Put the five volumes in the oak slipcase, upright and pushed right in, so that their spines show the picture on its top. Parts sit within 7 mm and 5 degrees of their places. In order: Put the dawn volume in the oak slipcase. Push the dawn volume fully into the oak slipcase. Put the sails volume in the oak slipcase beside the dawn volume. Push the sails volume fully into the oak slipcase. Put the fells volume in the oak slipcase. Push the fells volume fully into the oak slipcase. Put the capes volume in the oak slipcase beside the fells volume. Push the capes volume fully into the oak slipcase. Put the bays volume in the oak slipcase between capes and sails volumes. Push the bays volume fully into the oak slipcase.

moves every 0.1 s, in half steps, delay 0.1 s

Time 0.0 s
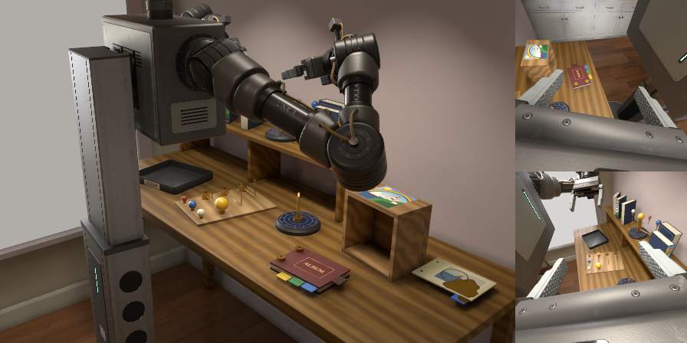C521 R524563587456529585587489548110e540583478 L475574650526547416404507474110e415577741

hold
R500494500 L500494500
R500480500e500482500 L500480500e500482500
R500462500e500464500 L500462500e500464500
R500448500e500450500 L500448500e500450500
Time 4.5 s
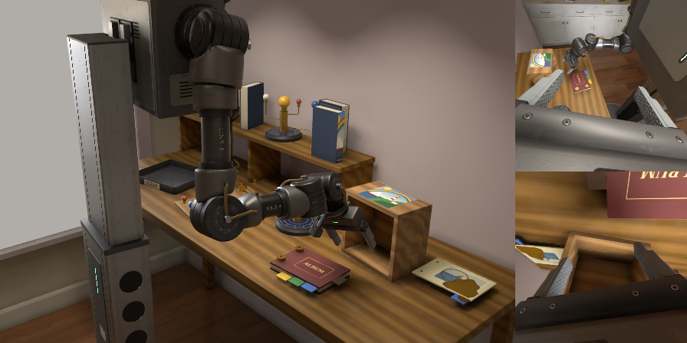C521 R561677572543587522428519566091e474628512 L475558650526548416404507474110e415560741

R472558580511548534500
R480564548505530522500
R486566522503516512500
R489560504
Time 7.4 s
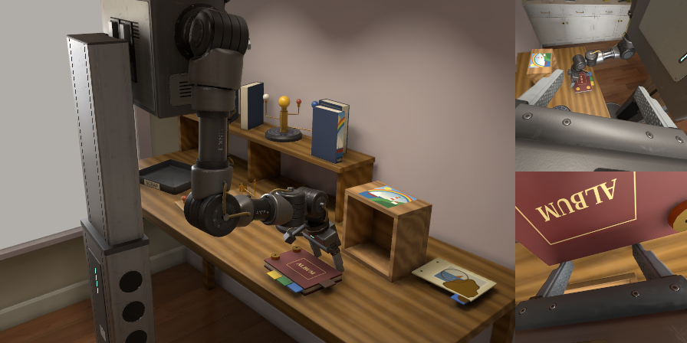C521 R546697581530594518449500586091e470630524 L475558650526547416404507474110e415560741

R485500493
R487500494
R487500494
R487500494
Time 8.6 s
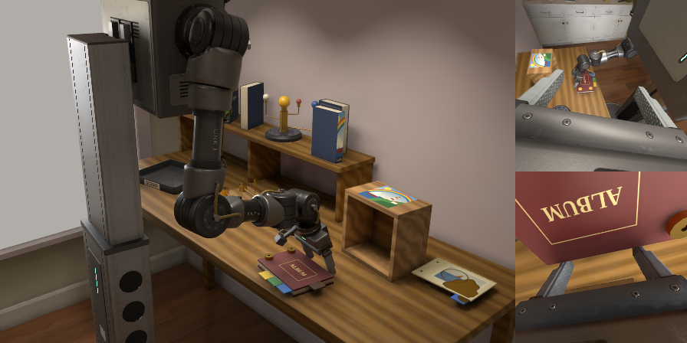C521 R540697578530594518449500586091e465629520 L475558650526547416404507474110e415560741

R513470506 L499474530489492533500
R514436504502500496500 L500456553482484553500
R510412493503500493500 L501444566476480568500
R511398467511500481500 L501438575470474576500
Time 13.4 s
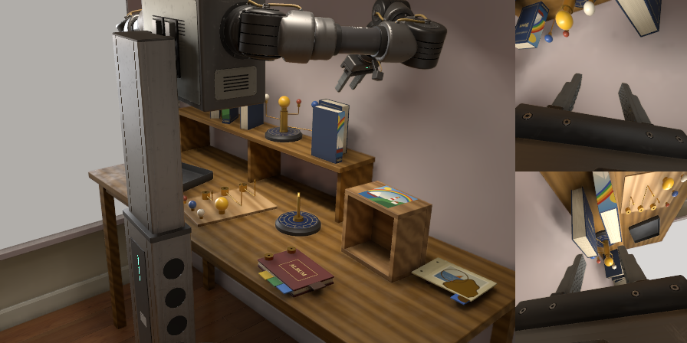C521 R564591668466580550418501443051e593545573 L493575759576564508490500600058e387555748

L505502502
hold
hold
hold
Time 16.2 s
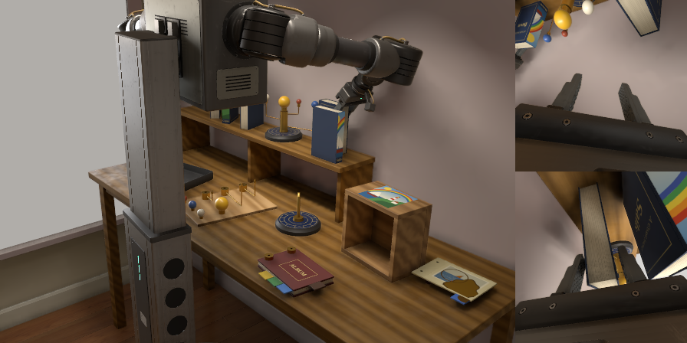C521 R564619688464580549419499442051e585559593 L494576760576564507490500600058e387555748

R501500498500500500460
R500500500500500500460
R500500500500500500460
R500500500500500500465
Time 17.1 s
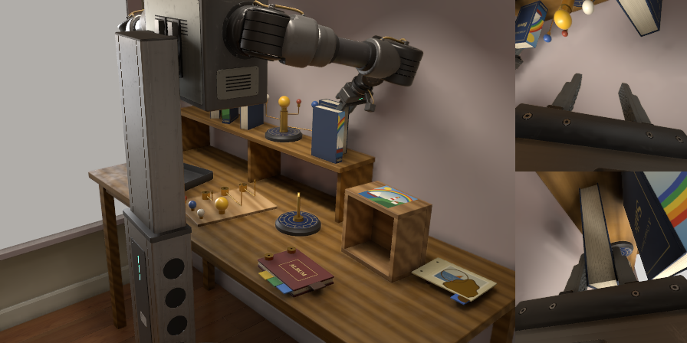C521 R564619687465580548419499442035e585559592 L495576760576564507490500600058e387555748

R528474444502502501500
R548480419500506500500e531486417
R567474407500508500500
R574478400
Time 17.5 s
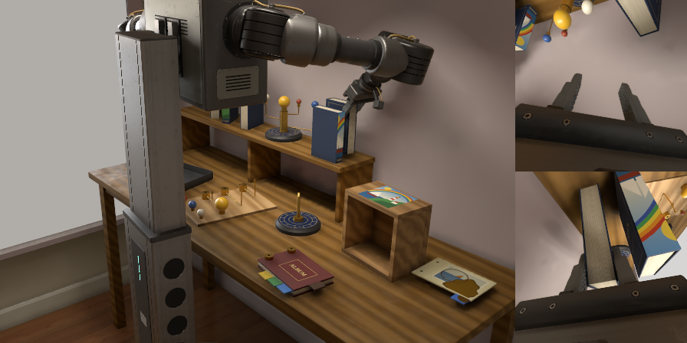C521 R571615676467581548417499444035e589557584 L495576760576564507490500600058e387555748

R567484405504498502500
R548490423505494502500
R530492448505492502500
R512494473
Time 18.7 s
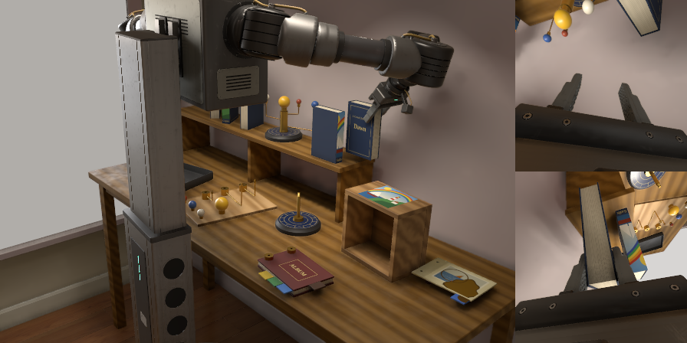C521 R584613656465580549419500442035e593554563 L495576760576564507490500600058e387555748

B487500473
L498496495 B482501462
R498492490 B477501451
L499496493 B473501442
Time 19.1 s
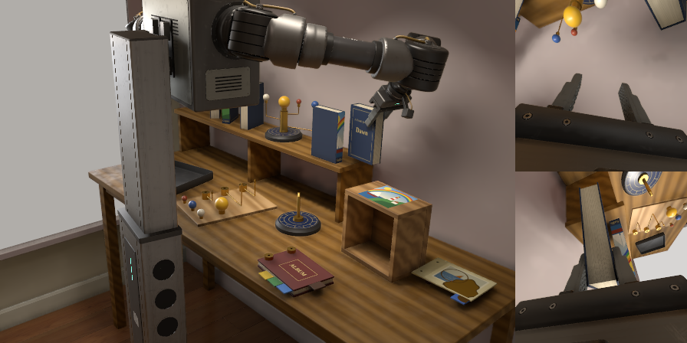C521 R583613642469580551414500449035e586554551 L503576753577564501499500600058e392555749

B469502436
R498494499 B466502429
B463503422
L496498498 B462503420
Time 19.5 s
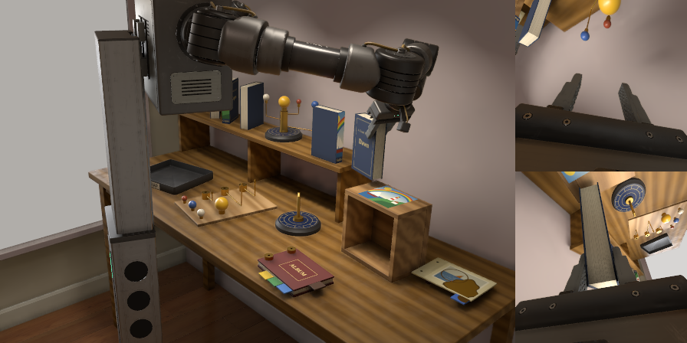C521 R577613610479580556406500466035e564554521 L520576734575564486518500598058e410555752

R495494496 L497498497 B460503417
B460503419
B460503417
B462503419
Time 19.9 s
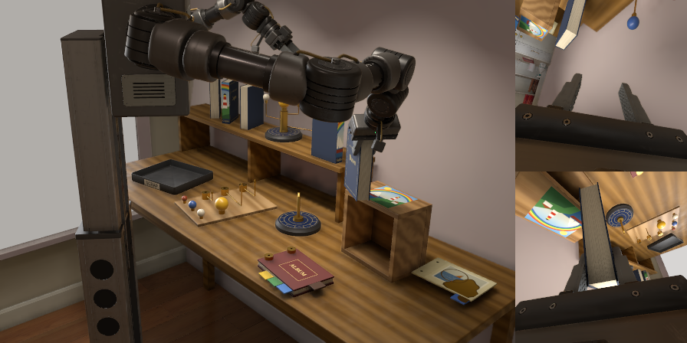C521 R561613572493580560401500489035e528554490 L535576706570564469541500591058e431554750

B463503423
R499494502 B466503431
B469502437
L498500504 B474502446
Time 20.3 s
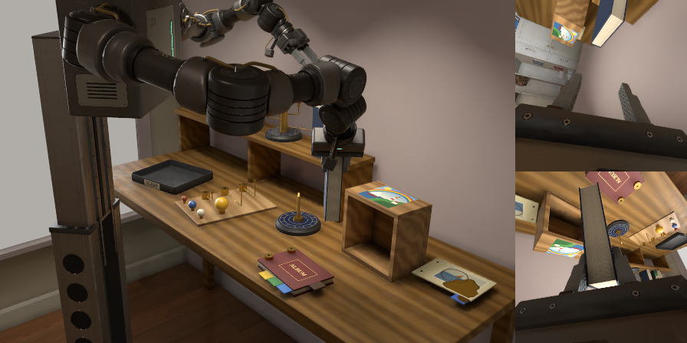C521 R538613542507580560401500511035e487554468 L542576678561564454560500580058e452554744

R500494504 B478502455
B483501464
R503496503 L500500504 B488501475
R503496503 B493501485
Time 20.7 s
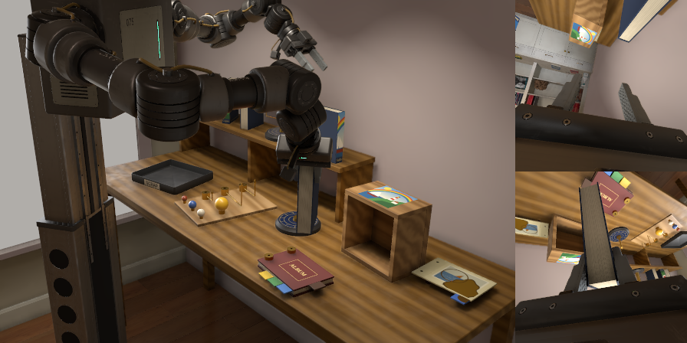C521 R522613528514580558403500523035e460554460 L543576663555564447569500572058e463555738

R503496503 L500500504
hold
hold
hold
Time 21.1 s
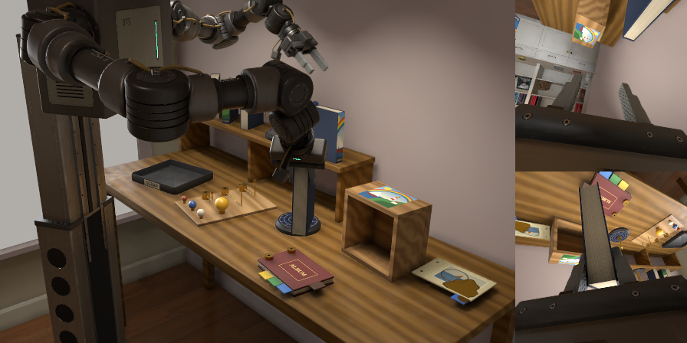C521 R521613527515580558403500525035e455554459 L543576662555564446570500571058e464555737

hold
hold
hold
L497500501
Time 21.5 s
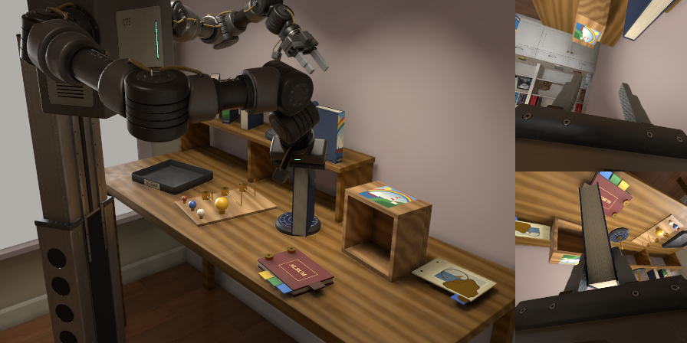C521 R521613526515580558403500525035e455554459 L543576661554564446570500571058e464555736

hold
hold
hold
R501490516503496499500 L493500481498508499500 B500500500
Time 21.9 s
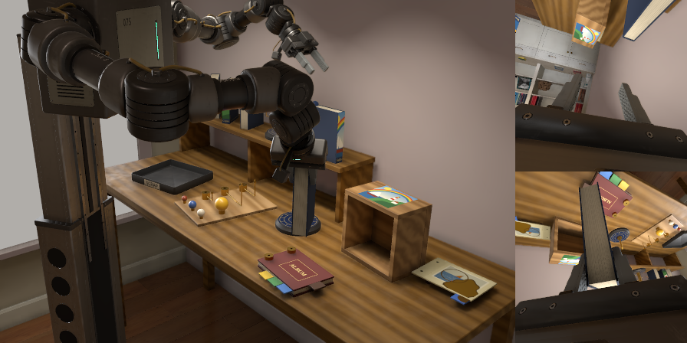C521 R521613526515580558403500525035e455554459 L543576661554564446570500571058e464555736

R509484539504492500500 L488500459495518498500
R519474575504486500500 L480504427490532498500
R526470598504482500500 L477510406488542497500
R527464614505480498500 L474518394490546498500e550522472
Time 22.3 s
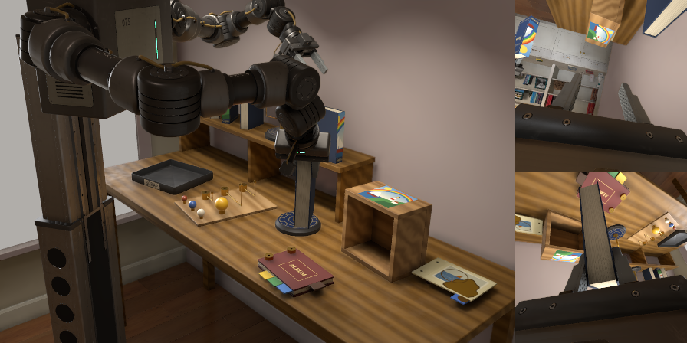C521 R523610536511580560402499519035e460553464 L540577651546561436580502560058e466555736

R525466613503480497500 L473522391492546498500
R519464612503478499500 L470528387496544498500
R514464608501478498500 L470534387503542499500
R508470589501482498500 L470546392507538499500
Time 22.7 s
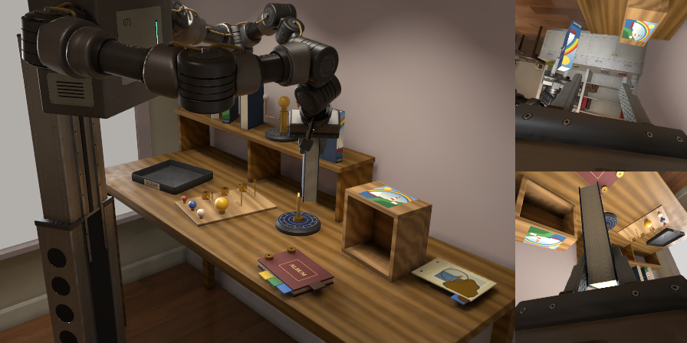C521 R528605558502579561400499504035e473548481 L535582630525558423594503533058e478563728

R504476563501488498500 L473552395512534499500e579532419
R501484531501494498500 L476560403516528499500e573508428
L479560411520524500500e569494430
R497496497503500499500 L481554430518518499500e555494442
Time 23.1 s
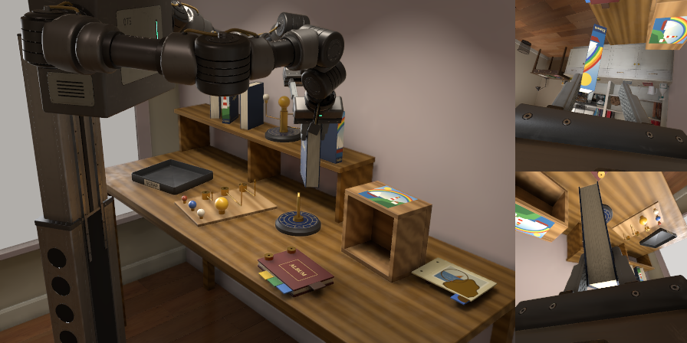C521 R530601570498580560400500496035e479544494 L531593610509565424599500512058e493570712

L488538450513512500500e539496454
L493520477507506499500
hold
hold
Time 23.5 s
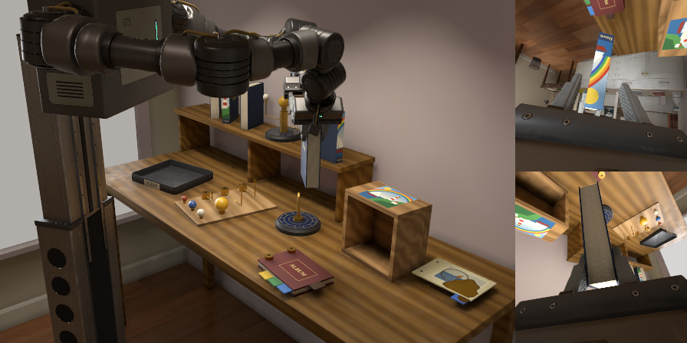C521 R530601569498580560400500496035e479544494 L529600601503571429600500504058e502569702

hold
hold
hold
L498500499
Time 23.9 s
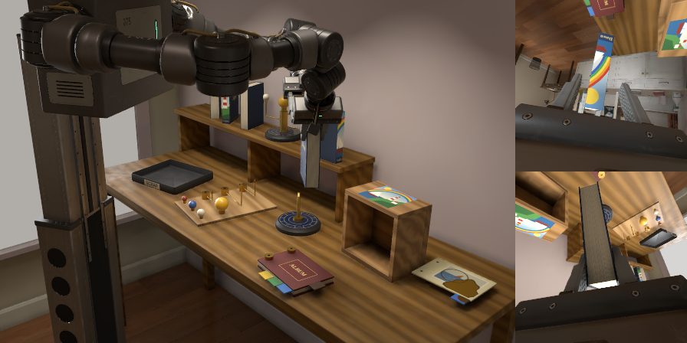C521 R530601570498580560400500496035e479544494 L529599601503570429600500504058e502569702

R498494499 L496498498
hold
hold
hold
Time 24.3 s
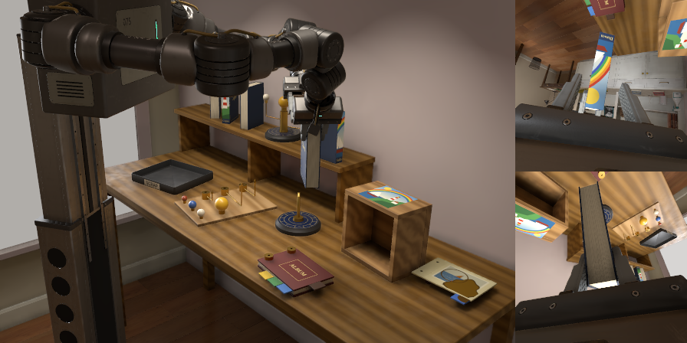C521 R530601570498580560400500496035e479544494 L528599601503570429600500504058e502569702

hold
L498504490
L499512478
L499524458
R498494499 L502532442
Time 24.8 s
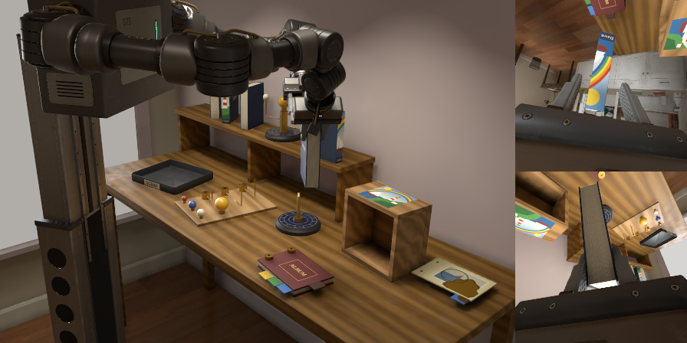C521 R530601569498580560400500496035e479544494 L528600599503570429600500504058e502570701

L503538431
L502536433
L500528447
L498518466
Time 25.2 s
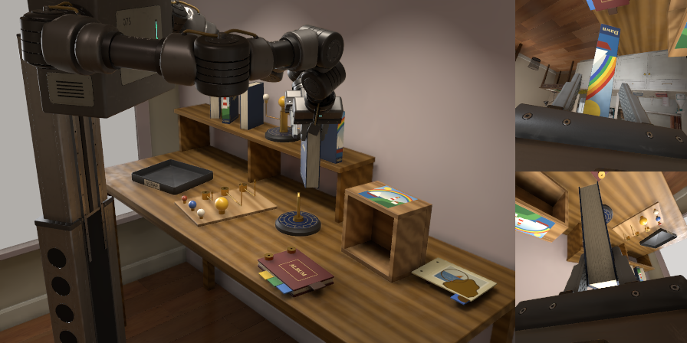C521 R530601569498580560400500496035e479544494 L529607587503570429600500504058e506576690

L498508486
hold
hold
R498494499 L498498499500500500460
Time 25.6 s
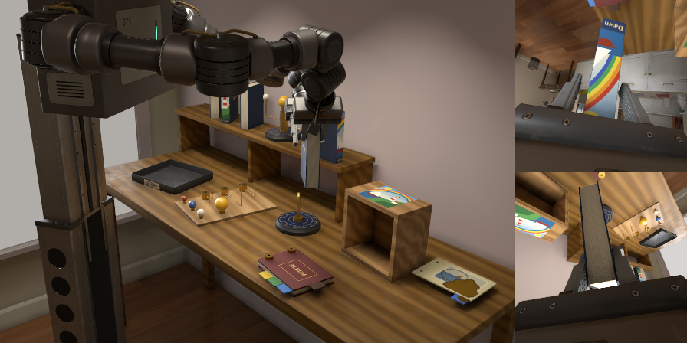C521 R530601569498580560400500496035e479544494 L529610582503570429600500504058e507579686

L498498499500500500460
L498498499500500500460
L499500502500500500460
L499500502500500500460
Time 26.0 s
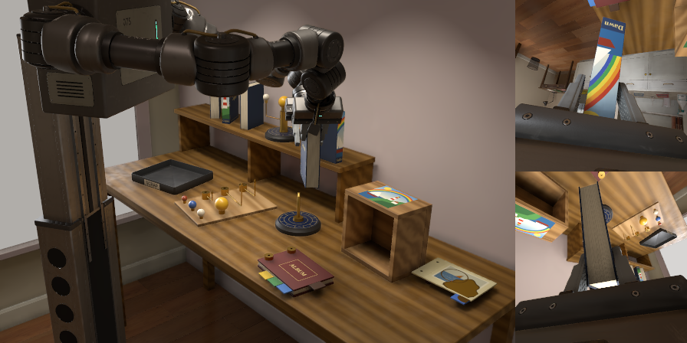C521 R530601569498580560400500496035e479544494 L529610582503570429600500504042e507579686

L499500502500500500490
L497498501502498501490
L498498499502498501490
hold
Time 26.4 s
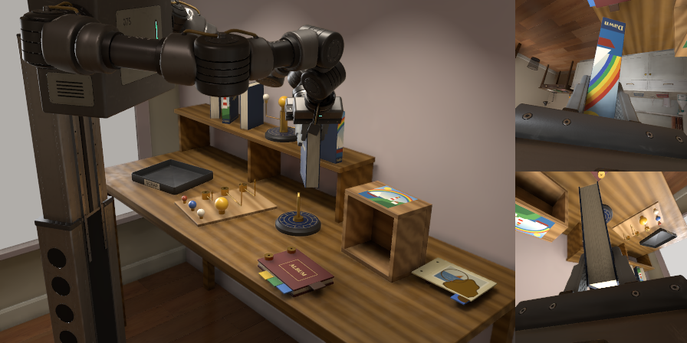C521 R530601570498580560400500496035e479544494 L529610583503571429600500504035e507579686

L498500499500500500500
hold
hold
hold
hold
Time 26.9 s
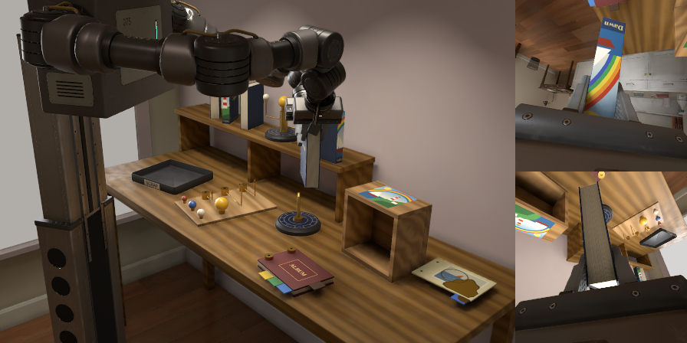C521 R530601569498580560400500496035e479544494 L529610582503570429600500504035e507579686

hold
hold
L499500502
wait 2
R497498501500500500522
hold
R496498498
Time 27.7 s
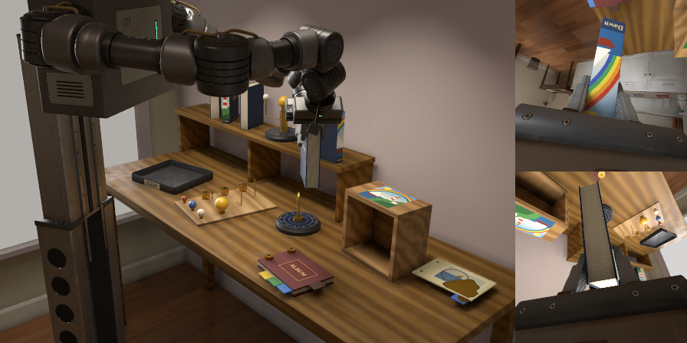C521 R530601570498580560400501496046e479544494 L529611583503571430600500504035e507579686

hold
R499500488 L497492507
R499496473 L497494525
R500490447500506500500 L499504537498492499500
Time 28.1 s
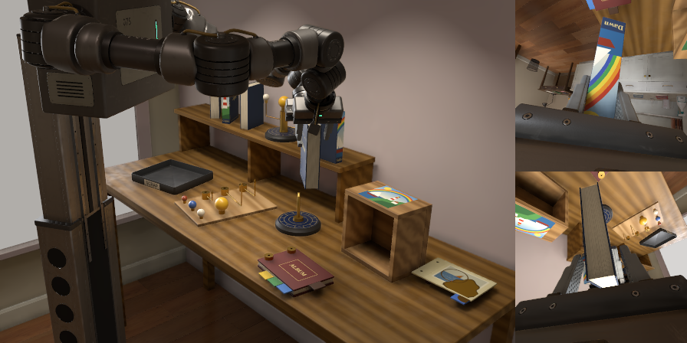C521 R530601568498580560400500496057e479544494 L529611583503571430600500504035e507578686

R500486419502518501500 L501518536498478499500
R499486401505534502500 L503536521499464502500
R496492403507546503500 L506550501501452503500
R492494411508554502500e432534399 L510560487501446503500
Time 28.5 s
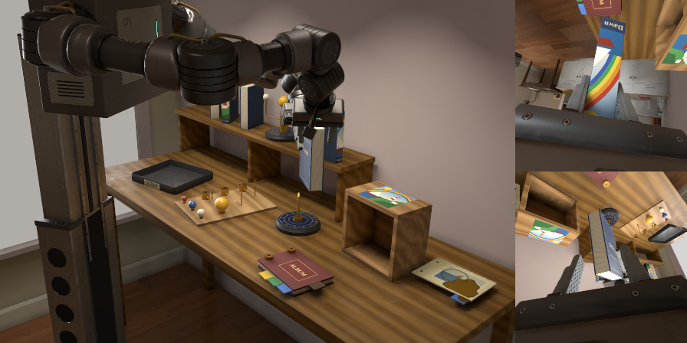C521 R530599553507579561401499512057e473545482 L530616590514572432598500521035e502581692

R490496416507558499500 L510566483501442503500
R485496418508558497500 L510566487500442504500
R477498421506556496500 L509564489500442504500
R469500418505556494500 L509564489501442503500
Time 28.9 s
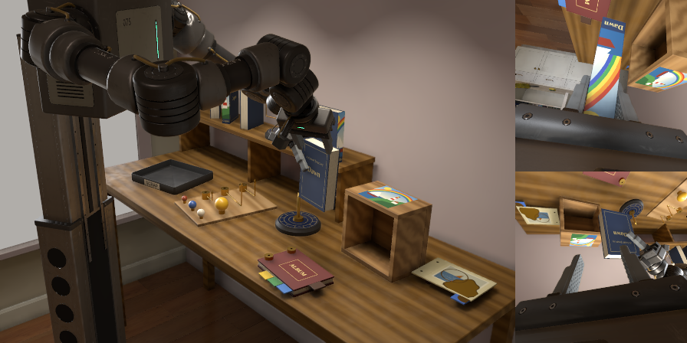C521 R528598536531575558413498549057e459552463 L533630587538574444582502558035e497592687

R466500416505558494500 L508566488501442503500
R462500415505558494500 L508564488501442503500
R461500412504558491500 L507566490501442503500
R460500414504556491500 L507564490502442501500
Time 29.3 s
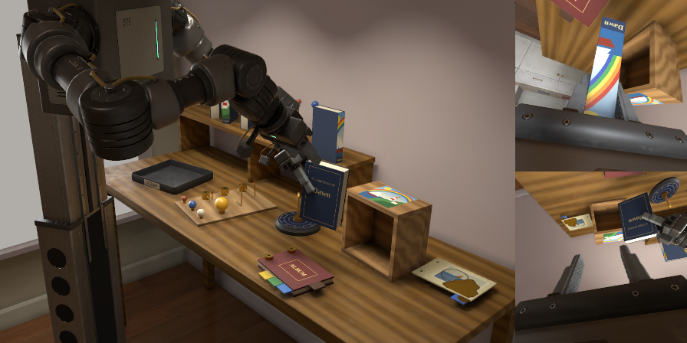C521 R521598519555572543438500579057e441557449 L535644585554576465552502585035e492603677

R458502413503558493500 L503566493502442501500
R460500414503558493500e434492466 L502560492502442501500
R458500413504558491500 L501556494501442498500
R461500421503552493500 L500546496502442495500
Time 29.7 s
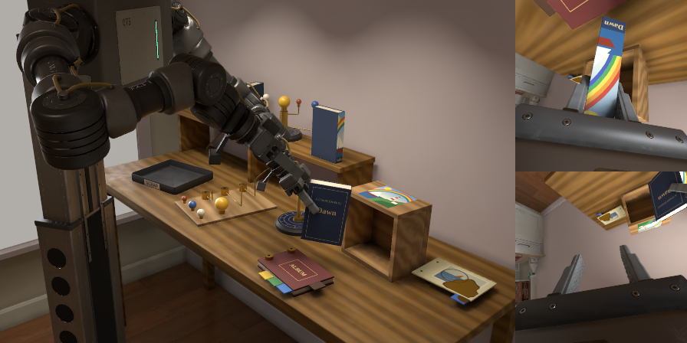C521 R513598502572567519474500597057e426559441 L537658583562578491514501599035e490608666

R467500437502540495500 L497534501502444490500
R481500460500524496500 L495520502504444486500
R490500482499512497500 L492508507506444483500
L498504505506448481500
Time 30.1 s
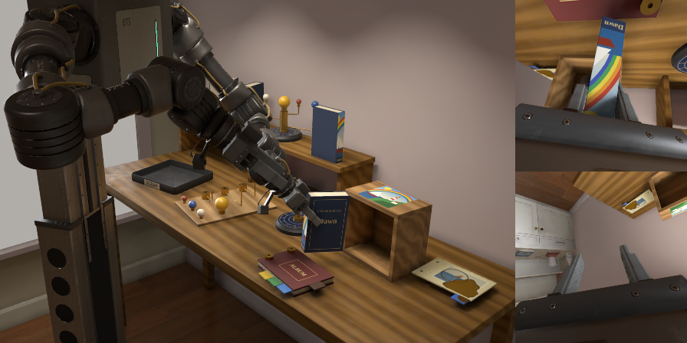C521 R508598491577564502498499600057e418557438 L536665584565574518474499597035e491609651

L506506501506454481500
L518510495505466485500
L526512487502482490500
L523510488502494495500
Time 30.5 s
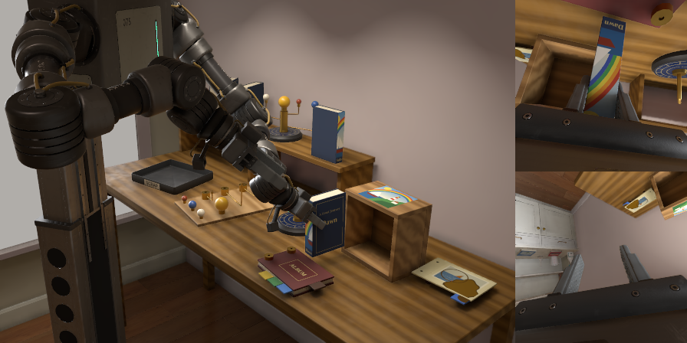C521 R508599491577564501499500600057e418557438 L538668584563567539448500585035e491608637

hold
L501496498501500498500
hold
hold
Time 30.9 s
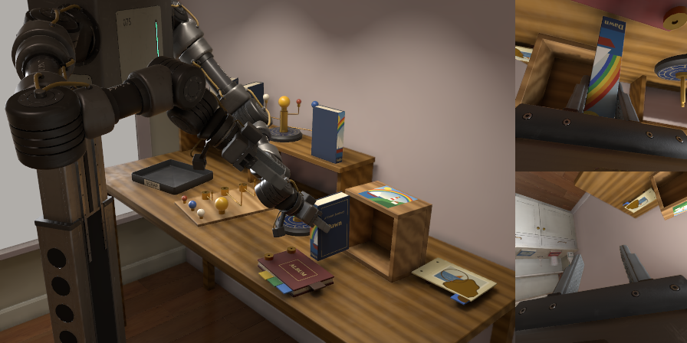C521 R508598491577564501499500600057e418557438 L541669583563566540447500585035e491607633

hold
hold
L506502505502500496500
L513510510504500495500
L513520510
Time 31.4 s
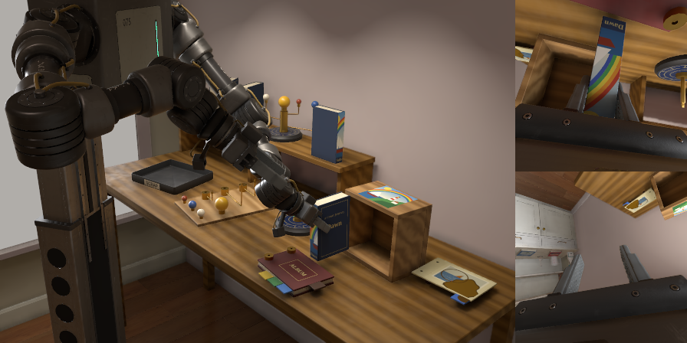C521 R508599491577564501499500600057e418557438 L541670583563566540447500585035e491607633

L507522503
L502516501
L500506500
L504500506
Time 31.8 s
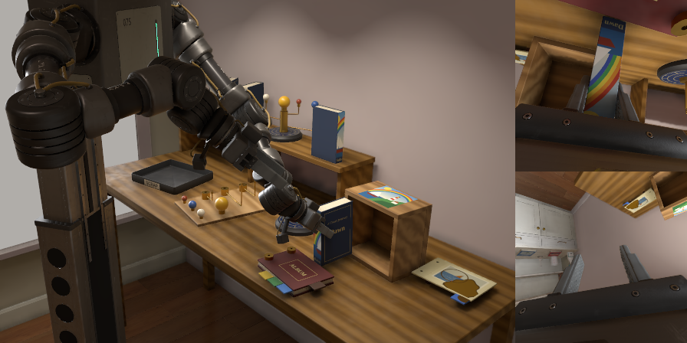C521 R508599491577564501499500600057e418557438 L544674584564565540447500585035e490607631

L511498509
L516500514
L517500512
L521496516500500500500
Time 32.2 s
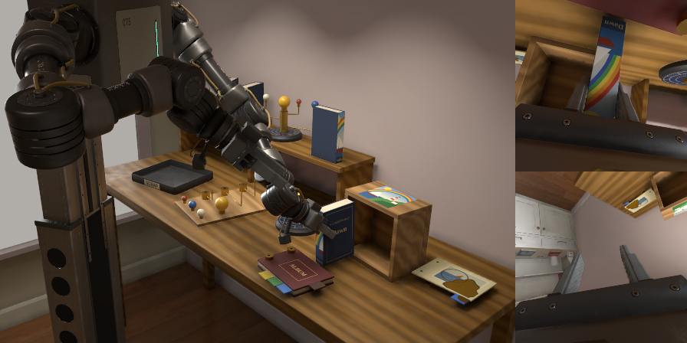C521 R508598491577564501499500600057e418557438 L546675585564565540447500585035e490607631

L528492521498500505500
L538492528495500506500
L541494534496500505500
L542496537498500504500
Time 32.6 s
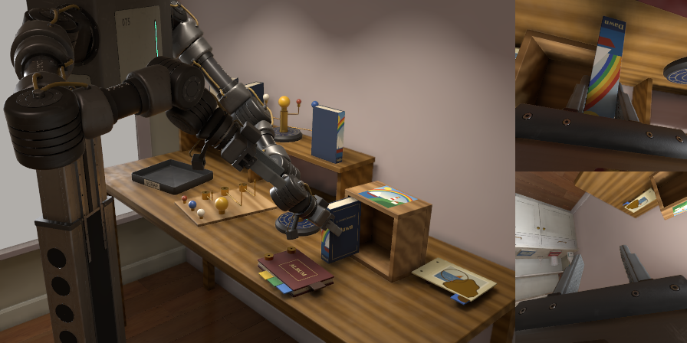C521 R507598491577564501499500600057e418557438 L551674589562568539447500585035e492606635

L537496535
L524498524500500500500
L513498515
L506500507
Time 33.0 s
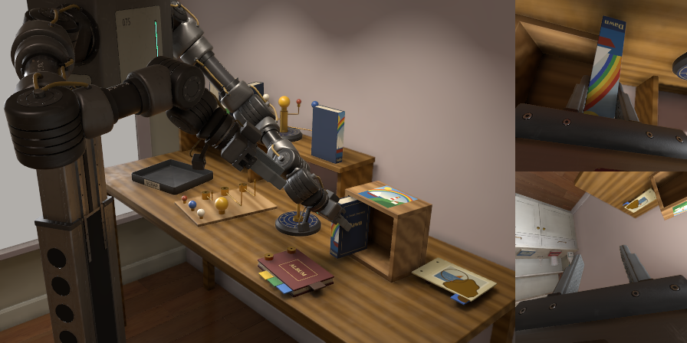C521 R508598491577564501499500600057e418557438 L558674595561570537447500585035e494606639

L503500503500500500512
hold
hold
hold
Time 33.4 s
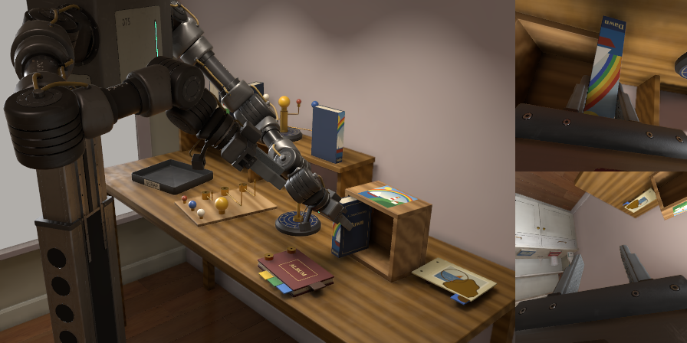C521 R507598491577564501499500600057e418557438 L559674595561570537448500585035e494605640

hold
hold
hold
L500500500
L495500496
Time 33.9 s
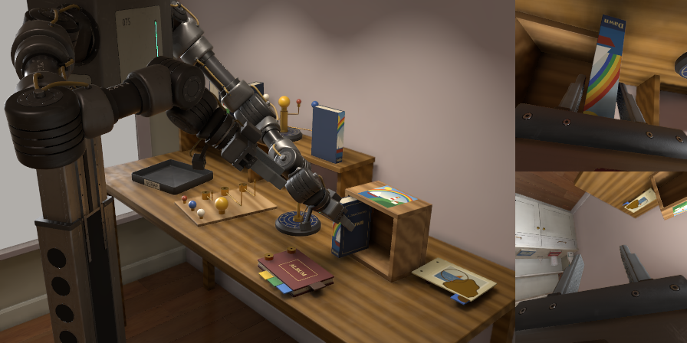C521 R508598491577564501499500600057e418557438 L559674596561570538447500585047e494605640

L478504486
L458510472
L446516464
L447520467
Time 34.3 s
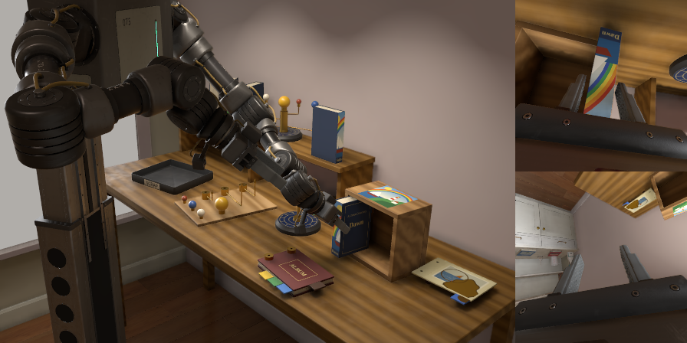C521 R508598491577564501499500600057e418557438 L554675592561570537448500585047e493606638

L464540477
L486558492e486504458
L498548499
L502520501500500500500
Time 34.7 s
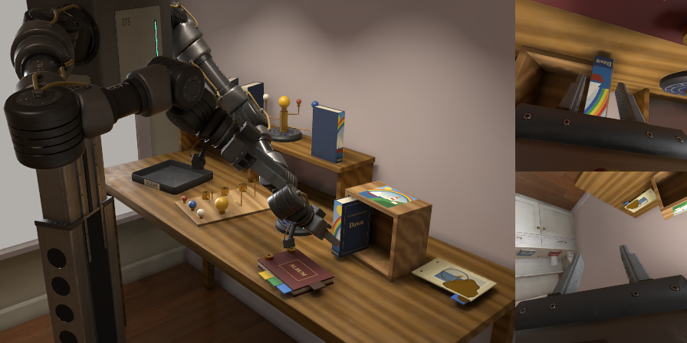C521 R507598491577564501499500600057e418557438 L548684589561570538447500585047e489608632

hold
L500498500500500500467
hold
hold
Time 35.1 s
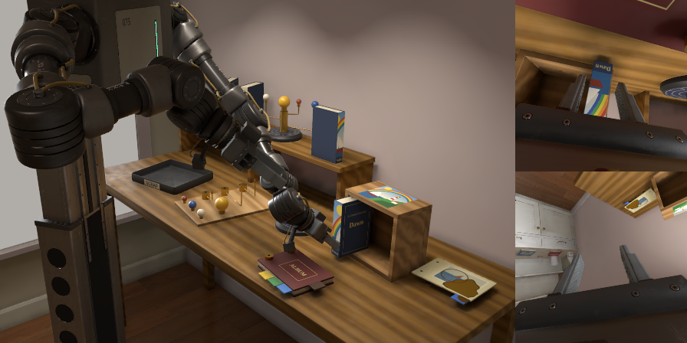C521 R507598491577564501499500600057e418557438 L548685589561570538447500585042e489608630

L500500500
hold
hold
L501500503
L510500507
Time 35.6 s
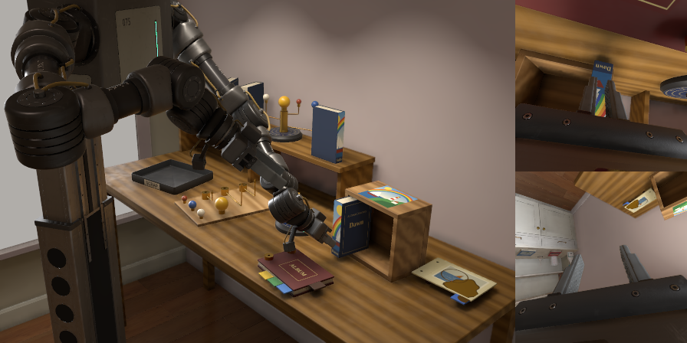C521 R508598491577564501499500600057e418557438 L548685589561570538447500585014e489608630

L520502514
L538502524
L548502531
L549500533
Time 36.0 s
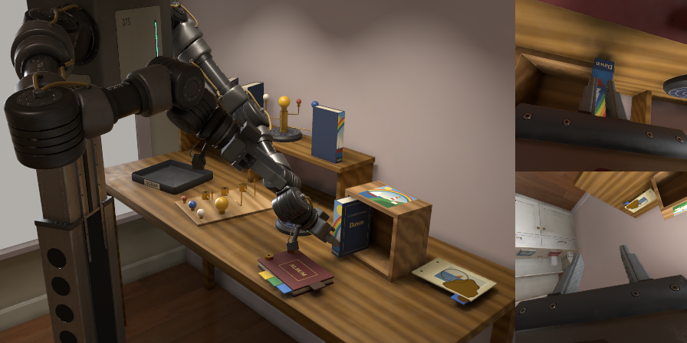C521 R507598491577564501499500600057e418557438 L551685591561570538448500585014e490607631

L539502526
L527502519
L519500515
hold
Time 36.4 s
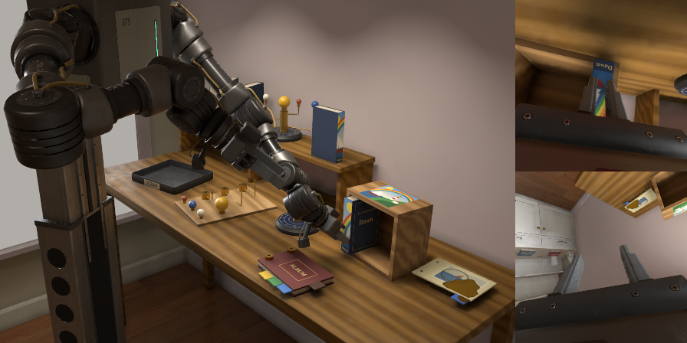C521 R507598491577564501499500600057e418557438 L559686595561570538448500585014e492606631

hold
hold
L502500501
hold
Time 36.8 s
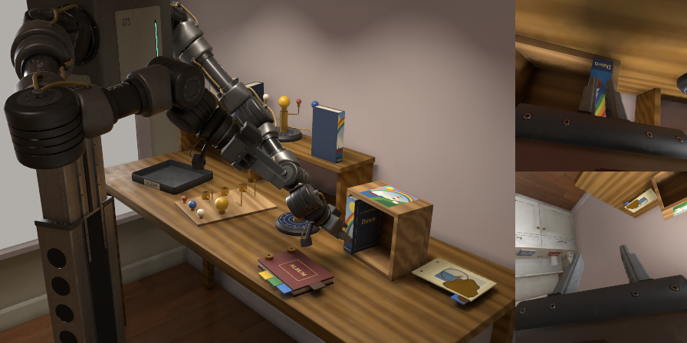C521 R507598491577564501499500600057e418557438 L560686596561570538447500585014e492606631

hold
R488504488500496504500 L484494491
R472508474498490508500 L470486484501504498500
R450514451497482512500 L461470484501514503500
